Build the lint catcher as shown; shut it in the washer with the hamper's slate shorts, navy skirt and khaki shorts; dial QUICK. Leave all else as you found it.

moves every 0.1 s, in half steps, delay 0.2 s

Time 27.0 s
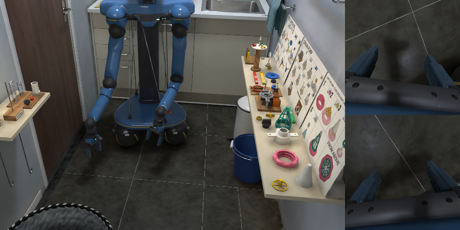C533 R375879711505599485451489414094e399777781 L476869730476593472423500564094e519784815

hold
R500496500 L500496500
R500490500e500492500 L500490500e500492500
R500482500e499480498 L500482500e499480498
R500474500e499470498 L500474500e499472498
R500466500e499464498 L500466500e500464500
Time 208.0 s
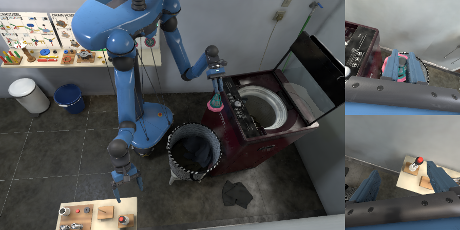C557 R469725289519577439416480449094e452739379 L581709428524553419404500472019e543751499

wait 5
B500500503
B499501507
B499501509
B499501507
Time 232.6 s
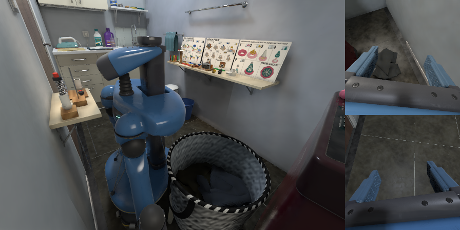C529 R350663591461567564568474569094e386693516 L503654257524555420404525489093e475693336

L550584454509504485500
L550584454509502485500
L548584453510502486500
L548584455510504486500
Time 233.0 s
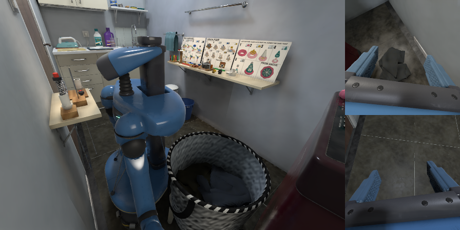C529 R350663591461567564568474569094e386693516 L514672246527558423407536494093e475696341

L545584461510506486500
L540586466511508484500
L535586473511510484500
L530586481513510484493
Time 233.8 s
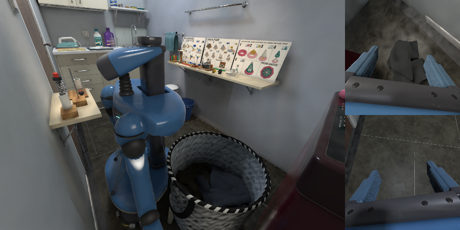C529 R350663591461567564568474569094e386693516 L529710232533563430419557514093e476695342

L503588519515520480500
L498590524516522478492
L496590526518522479500
L496588526518522479493
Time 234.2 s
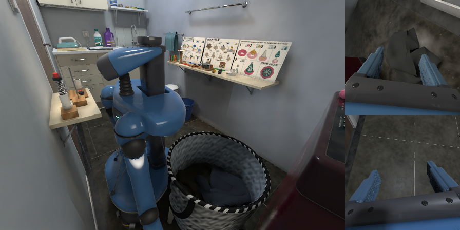C529 R350663591461567564568474569094e386693516 L531730235533566433432566532065e475697345

L495590528518522479500
L495590528517522481493
L496588526517522481500
L496582526515522480500
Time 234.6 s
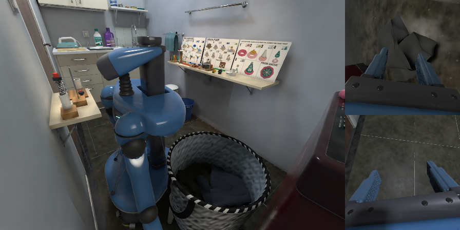C529 R350663591461567564568474569094e386693516 L530750241533570436451570552051e474699348

L497550518510514487500
hold
hold
hold
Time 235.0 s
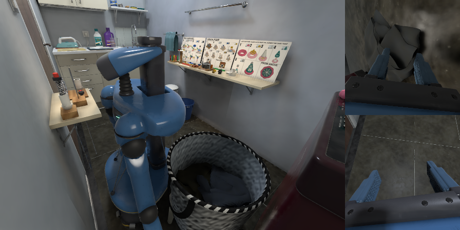C529 R350663591461567564568474569094e386693516 L529764245533572439466570564050e474699349

hold
L504524501496498499497
L508550501494498497494
L510558502494498497500
L510550500494498497500
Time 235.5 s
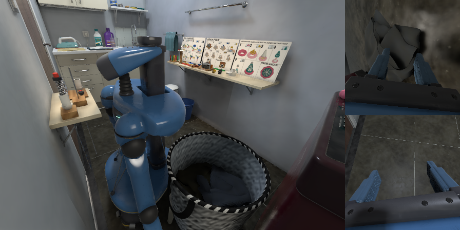C529 R350663591461567564568474569094e386693516 L530766245533571438466570562050e474699348

L509536495
L508524489
L511512484
L500504500
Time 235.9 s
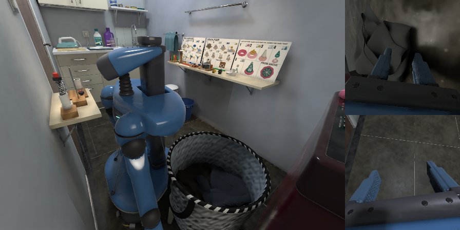C529 R350663591461567564568474569094e386693516 L532777245536568436467573560044e478695342

hold
hold
hold
hold
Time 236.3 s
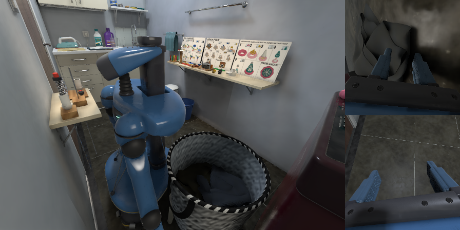C529 R350663591461567564568474569094e386693516 L532778244536568436467573560044e479694341

L500468500500498502460
L502440498497492508471
L507448495488474522500
L512472490481456540490
L514488486477444551500
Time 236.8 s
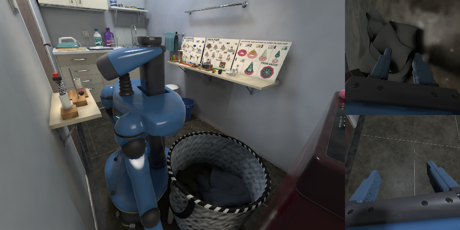C529 R350663591461567564568474569094e386693516 L532771244535569437463573558044e476697345

L515494484474436557518
L515498482474434561500
L515500482474434563523
L515500484474434561500
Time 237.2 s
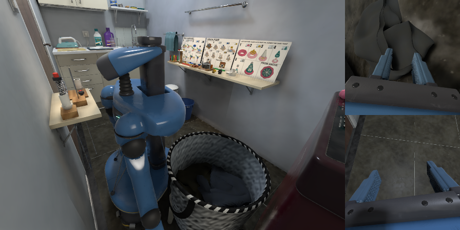C529 R350663591461567564568474569094e386693516 L535767242535571439422558523048e478695342

L512504486475438555510
L510516491481454541500
L504528499490474525500
L497534504496488512500
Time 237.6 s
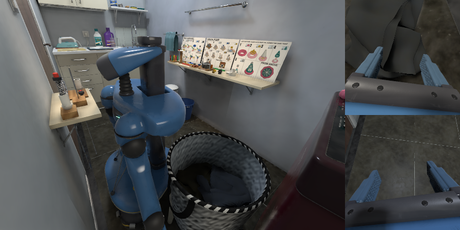C529 R350663591461567564568474569094e386693516 L538768238531575441406516470076e483690335

L495536507
L494530511
L494520513
L492518513
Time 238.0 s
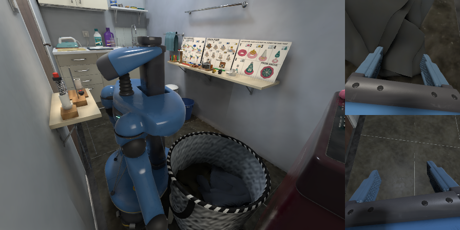C529 R350663591461567564568474569094e386693516 L538775238530576442409503458076e488684328

L492518513500500500490
L494512509500500500490
L497508508502500500490
L497506504502500500490
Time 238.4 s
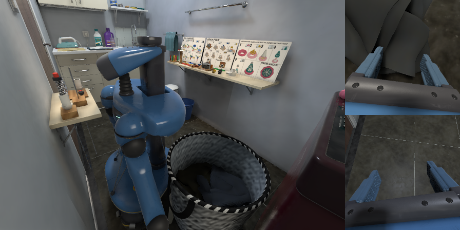C529 R350663591461567564568474569094e386693516 L537778241530575441409503458076e488683328

L497504504502500502490
L497504504502500502490
L499504504500500500490
L500504502500500500490
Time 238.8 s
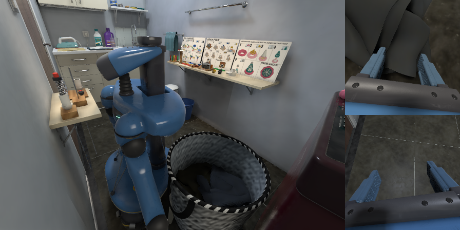C529 R350663591461567564568474569094e386693516 L537779241530575441409503458060e488684328

L498504502502500500490
L498504502502500500490
L499504504502500500490
L499504504502500500490
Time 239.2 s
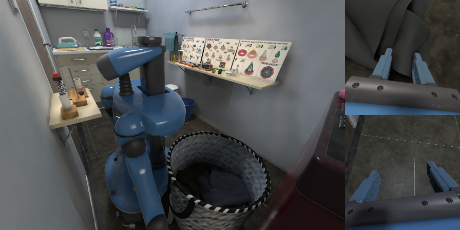C529 R350663591461567564568474569094e386693516 L537779241530575441409503458041e488684328

L500504502500500500490
L500504502500500500490
L501504504502500500490
L501506504502500500490
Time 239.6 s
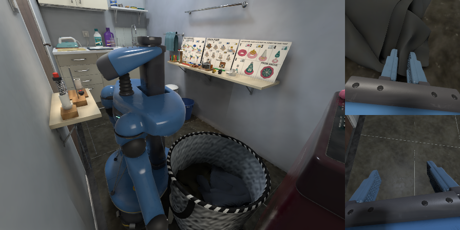C529 R350663591461567564568474569094e386693516 L536779241530575441409503458022e487684328

L499506504502500500494
L499504504502500500495
hold
hold
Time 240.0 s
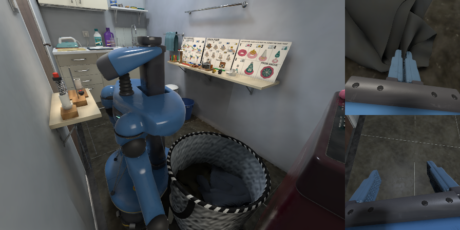C529 R350663591461567563568474569094e386693516 L537779241530575441409503458007e488683328

hold
hold
L493490503
L491474507500502500500
L490462509
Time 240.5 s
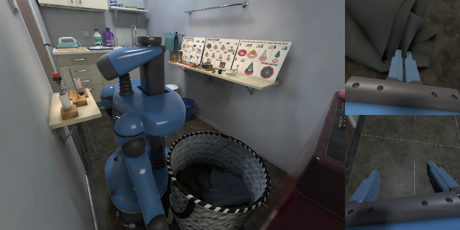C529 R350663591461567564568474569094e386693516 L537778241530575441409503458007e488684329

L491452507498502498500
L489448508498504498500
L489448508
L491444507498504500500
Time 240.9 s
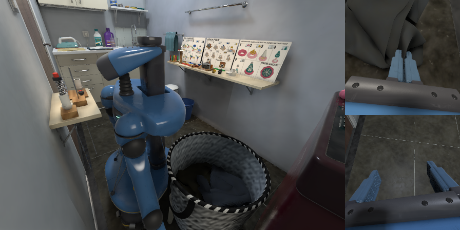C529 R350663591461567564568474569094e386693516 L534770243529575441409504460007e481693340

L491436503498504498500
L492428499496504497500
L493420493494504497500
L494414489494504497500
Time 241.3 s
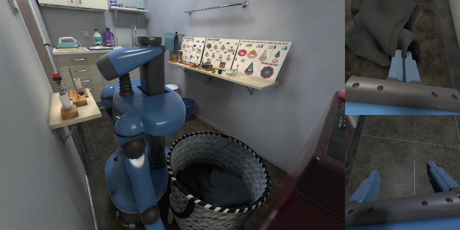C529 R350663591461567564568474569094e386693516 L532756244529574439408505462007e476698347

L494408485494504499500
L494406487494504499500
L492404489494504497500
L491404490494504497500
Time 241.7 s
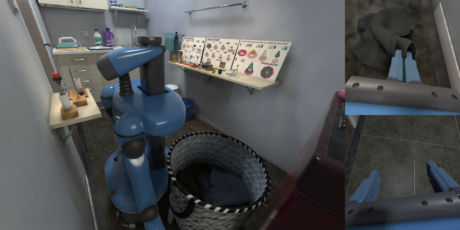C529 R350663591461567564568474569094e386693516 L531737242528571435407504465007e475699349

L491404494494504497500
L488404500494504499500
L487404506494504499500
L486402512496504497500
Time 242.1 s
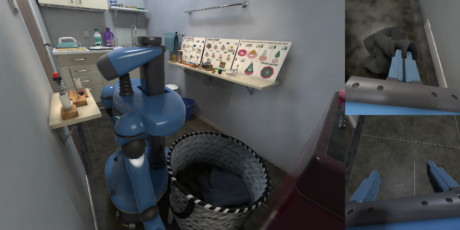C529 R350663591461567564568474569094e386693516 L529716241527568432406505467007e475698348

L483404515496504499500
L481404519496504499500
L480404521496504499500
L480402523496504499500
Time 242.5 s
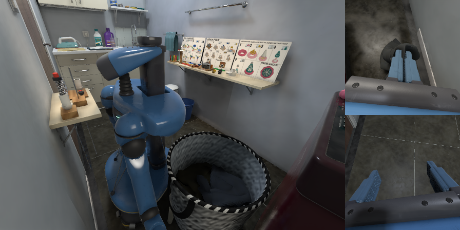C529 R350663591461567564568474569094e386693516 L525694244526565429405505470007e476697346

L482402523496504499500
L480402523496504499500
L480402523496504497500
L483414519
